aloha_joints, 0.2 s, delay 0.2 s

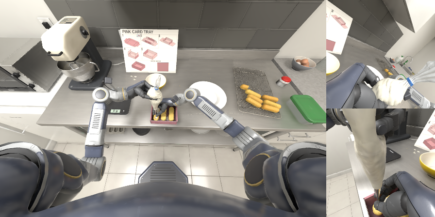R joints 38 42 -80 84 83 -57 -2, 423 40 66, -46 45 -77, 71 71 0, 2, tips 15 38 125, 24 55 125, 6 55 125, -10 40 65, -21 39 59. L joints 49 21 -49 99 92 -74 17, 432 30 235, -36 -91 -19, -93 37 -4, 6, tips 13 -26 125, 24 -46 124, 6 -47 126, -10 -43 56, -22 -42 51. Torso joints 693. Base. Head 0 58. Camera 103 0 640, 53 0 -85, 0 -100 0
[0.849, 0.359, -0.849, 1.720, 1.604, -1.298, 0.290, 0.06, 0.013, -0.026, 0.125, 0.024, -0.046, 0.124, 0.006, -0.047, 0.126, -0.010, -0.043, 0.056, -0.022, -0.042, 0.051, 0.664, 0.740, -1.403, 1.471, 1.447, -1.000, -0.036, 0.02, 0.015, 0.038, 0.125, 0.024, 0.055, 0.125, 0.006, 0.055, 0.125, -0.010, 0.040, 0.065, -0.021, 0.039, 0.059, 0.693, 0.000, 0.000, 0.000, 0.000, 1.013]

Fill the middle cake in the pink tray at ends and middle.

[0.849, 0.359, -0.849, 1.721, 1.603, -1.298, 0.291, 0.00, 0.017, -0.043, 0.120, 0.021, -0.040, 0.121, 0.005, -0.040, 0.122, -0.010, -0.043, 0.057, -0.022, -0.042, 0.051, 0.664, 0.740, -1.403, 1.471, 1.447, -1.000, -0.036, 0.01, 0.015, 0.038, 0.125, 0.024, 0.055, 0.125, 0.006, 0.055, 0.125, -0.010, 0.040, 0.065, -0.021, 0.039, 0.059, 0.693, 0.000, 0.000, 0.000, 0.000, 1.013]
